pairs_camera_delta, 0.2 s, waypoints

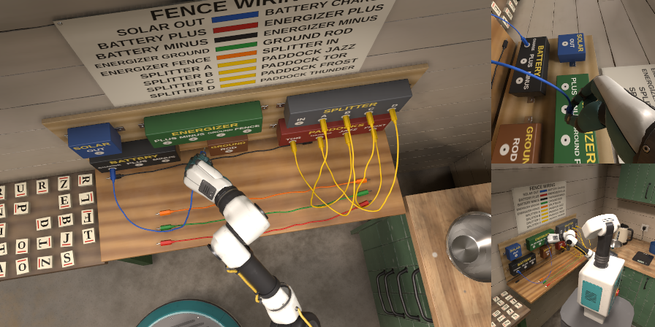R -107 -6 1068, -6 -59 81, -94 -25 -25, 2, tips 14 35 125, 16 59 126, 7 45 63, -10 43 56, -22 42 50. Base. Camera 1293, 0 -27 -96

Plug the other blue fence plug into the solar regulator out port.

position x=-46 y=-6 z=-34 rotation rx=+2.9 ry=-4.1 rz=-5.1 grip=-2 thumb thumb_x=+1 thumb_y=+12 thumb_z=-4 index index_x=+2 index_y=-11 index_z=-3 middle middle_x=+0 middle_y=+0 middle_z=+0 ring ring_x=+0 ring_y=+0 ring_z=+0 little little_x=+1 little_y=+0 little_z=+1
